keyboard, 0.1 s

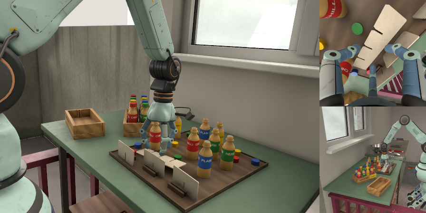R 18 323 710, -1 100 -6, -75 -5 -66, 61, tips 0 -39 147, 33 19 146, -33 19 146. Base. Camera 382, 1 26 97, 100 -6 0

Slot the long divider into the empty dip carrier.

> a1 f7 x1
